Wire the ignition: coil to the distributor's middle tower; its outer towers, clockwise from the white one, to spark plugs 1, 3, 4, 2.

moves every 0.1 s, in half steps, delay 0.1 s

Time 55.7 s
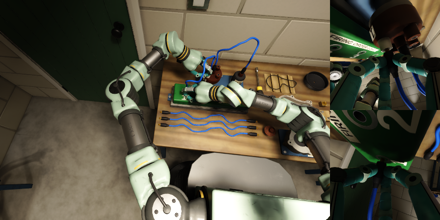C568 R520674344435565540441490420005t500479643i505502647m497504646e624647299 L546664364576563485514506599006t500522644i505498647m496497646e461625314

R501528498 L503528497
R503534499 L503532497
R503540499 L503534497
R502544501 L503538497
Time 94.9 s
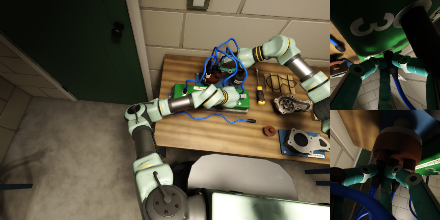C568 R562665374427566514471488405005t500479642i505502647m496504646e636628303 L583674337576559527463506593005t500521642i503498646m494496647e471654306

L503506499e502498501
R504508495 L503506499496500501500i458525441e502500501
Rt500534477
hold
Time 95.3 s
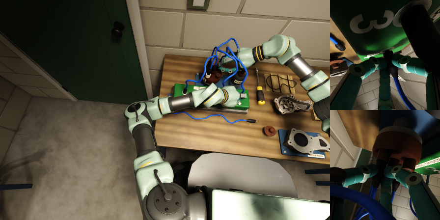C568 R562665374427566514471488405005t500479643i505502647m497504646e637628302 L583674337576559526462508592005t500521642i503498646m494496647e471653306

hold
L501502498
L501500498
L503498499
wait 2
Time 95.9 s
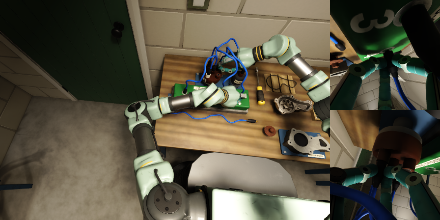C568 R562665374426566514471487405005t500479643i505502647m497504646e637628302 L583674337576560526462508592005t500521642i503498646m494496647e471653306

hold
Lt500482490i466520463m536521462
Lt500511501i499501498m504503497
L501500498t500516500i504498500m499500499
Lt500516499i503497500
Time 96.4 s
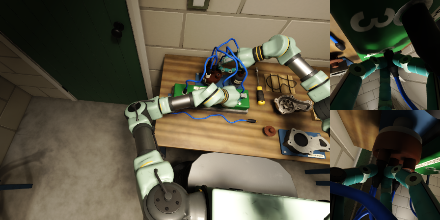C568 R562665374426566514471488405005t500479643i505502647m497504646e637628302 L583674336576560526462509592010t500526642i505499646m493498647e471653306

Lt500508500
Lt500499503
Lt500496504
hold
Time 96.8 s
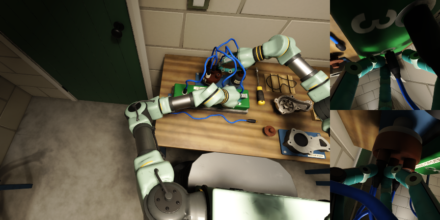C568 R562665374426566514471487405005t500479643i505502647m497504646e637628302 L583674337576560525462508592019t500536644i507496647m493496647e471653306

Lt500499502
hold
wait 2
L501492498497498503500
L503486499494498506500
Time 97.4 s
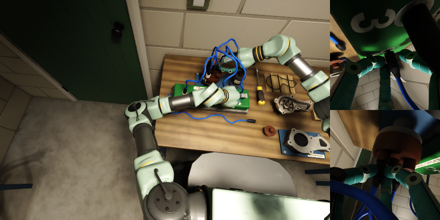C568 R562665374426566514471488405005t500479643i505502647m497504646e637628302 L583674337575561525462508592018t500534647i507496647m493496647e471653307

L504480499493498508500
L504478501492498510500
L503484499
hold
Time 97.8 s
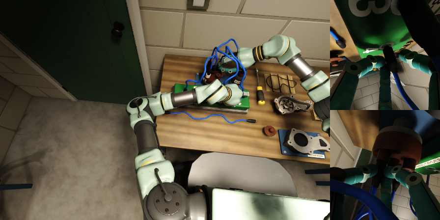C568 R562665374426566514471487405005t500479643i505502647m497504646e638628302 L583671337572565524460510591018t500534647i507496647m493496647e474648310

hold
hold
Lt500495500i496502500m504502500
hold
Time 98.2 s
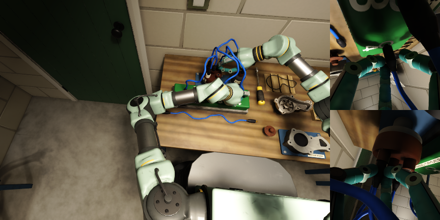C568 R562665374426566514471487405005t500479643i505502647m497504646e638628302 L583671337572566524460510591017t500533647i507496647m493496647e474648310

Lt500495500
Lt500495500
Lt500495500
Lt500499500i496501498m504501498
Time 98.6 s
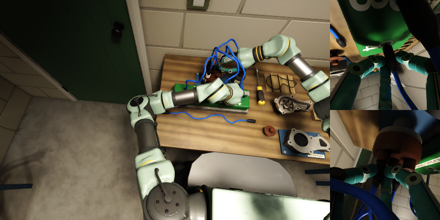C568 R562665374426566514471487405005t500479643i505502647m497504646e638628302 L583671337572566524460510591012t500527647i507497648m493497648e474648310

Lt500483492i476513482m524513482
Lt500468481i461522459m539522459
Lt500459471i455525439m545524439
Lt500462474i457524444m543523444
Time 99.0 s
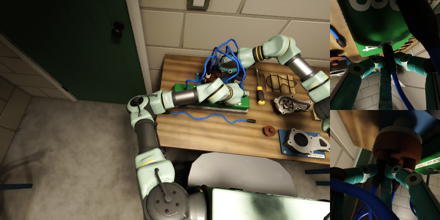C568 R562665374426566514471487405005t500479643i505502647m497504646e638628302 L583671337572566524460510591007t500524645i505498647m496499646e474648310

Lt500468480i460522454m540521454
Lt500472485i463520462m536519462
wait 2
L501508498
L503518499500498500500
L503528499
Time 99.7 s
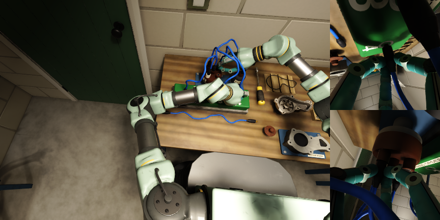C568 R562665374426566514471488405005t500479643i505502647m497504646e638628302 L583671337572565524460510591007t500524645i505498647m495499647e474649310

L501536496t500468481i461522455m540521455
R504508495 L501546496t500465478i459524448m543523448
L501550496494500504500t500462473i458525441m545524440
L501550496i458525442
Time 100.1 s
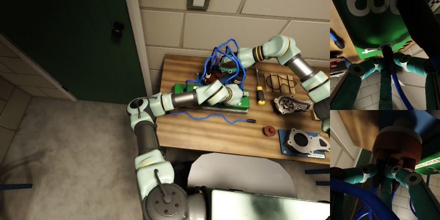C568 R562665373426566514471488405005t500479643i505502647m497504646e637628302 L583673337573564526460508591006t500523644i502497646m493499647e474650309

L502544494t500463475
L503528492i461527444m548524439
L501510490m549524438
L502498488t500466478
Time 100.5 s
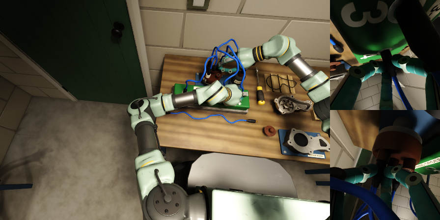C568 R562665373426566514471488405005t500479643i505502647m497504646e637628302 L583674338571565526459508591008t500520642i498494644m490498648e474650309

L501490490
L501488490
hold
hold
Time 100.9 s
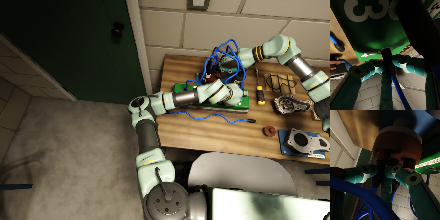C568 R562665374426566514471487405005t500479643i505502647m497504646e638628302 L583673338570567525459510591008t500521643i499495645m491498648e475649310

hold
R504504495
R504500495
R504496495 L501490492
L501488492
R504496495
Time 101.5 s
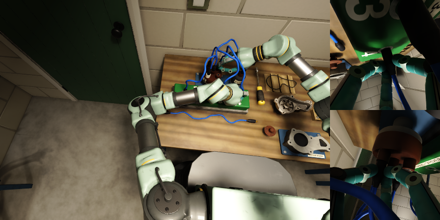C568 R562665374426566514471487405005t500479643i505502647m497504646e638628302 L583673338570567524459510591008t500521643i499495645m491498648e475649310

hold
Lt500465476
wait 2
Rt500502497i478488483m518487485
Rt500482500i501502500m496500501
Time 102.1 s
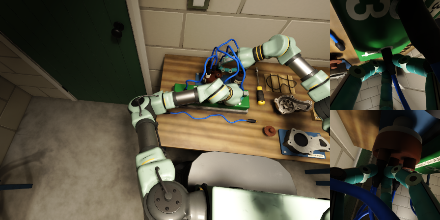C568 R562665374426566514471487405006t500478643i506502647m496504646e638628302 L583673338570567524459510591008t500521643i499495645m491498648e475649310

R504496495t500477499
Rt500479499
Rt500498502
Rt500509503m500499499
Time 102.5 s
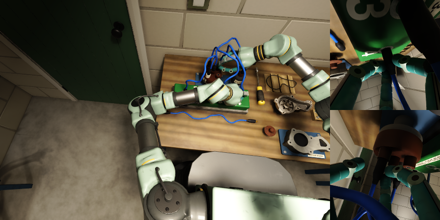C568 R563664374426566514470487405025t500456642i507504647m493505647e638628302 L583673338570567524459510591008t500521643i499495645m491498648e475649310

Rt500512503m501497499
Rt500508501
Rm501496498
Rm502495498
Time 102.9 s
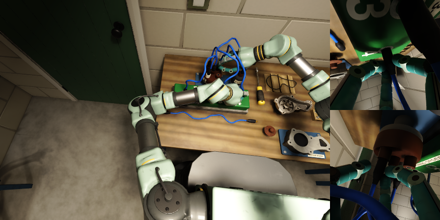C568 R562664374426565514470487405016t500468645i507504647m493505647e639628302 L583673337570567524459510591008t500521643i499495645m491498648e475649310

Rm502495498
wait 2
R502504494 Lt500498497i485514486m526512481
Rm502496499 Lt500519500i508501502m502498499
Lt500523499
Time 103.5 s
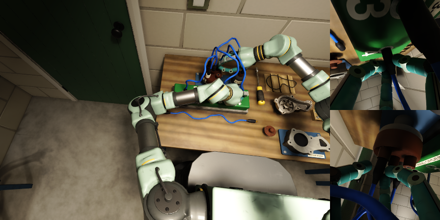C568 R562664374426565514471487405016t500468645i507504647m493503646e638628302 L584673337571567524459510591009t500524643i500497645m491500648e475649310

Rm502497499 Lt500521499
Rm502498499 Lt500502501
Rm501500499 Lt500492503
Rm501501499 Lt500489504
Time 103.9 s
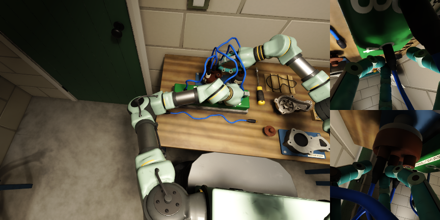C568 R562664373426565514471487405015t500468645i508504647m494503647e638628302 L583672337571566524460511591024t500542643i507496647m492497647e475649310

Rm500502499
Rm500502500
Rt500499501m500501500
Rt500498501m500499500
Rm500499500
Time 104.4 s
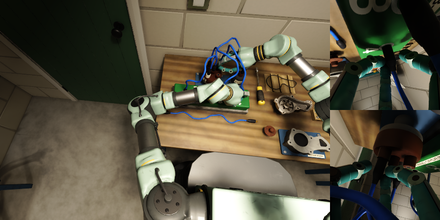C568 R562664374426565515470487405018t500467646i507504647m492505646e638628302 L583672337571566524460511591018t500534647i507496647m492497647e475649310

hold
R506502494 L499496497
R522488491 L485484493
R539470484501504504500 L470466483e470478500
R553452463501514504500 L457446466e458468500
R558438441501526504500 L455434445e455462502
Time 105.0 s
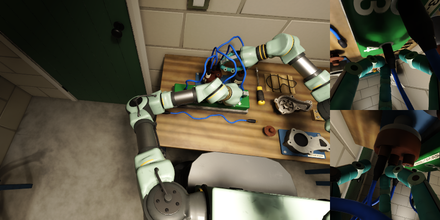C568 R566661373426565515470487405018t500467646i507504647m492504647e644626300 L580669336571566524459511591018t500533646i507496647m492497647e470646310

R543438422501538504500 L466434421501502503500
R529442408499544504500e595502437 L474442409502504507500
R527442401499542504500 L457460422501510515500
R539436403499536504500 L431476447502514524500
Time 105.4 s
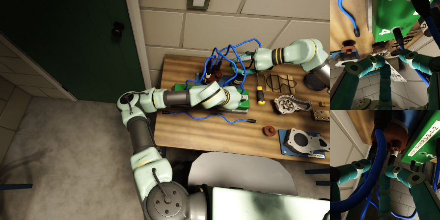C568 R573650360430565530451488414018t500466646i507504647m492504647e661625289 L573658323570568523461509591018t500533646i507496647m492497647e465639311

R560426417500524500500 L407492475502518532500
R573424428499508491500 L399498491503520535500
R569442439496494480500 L396504501503522535500
R554464446496484469500 L394504506503522535500
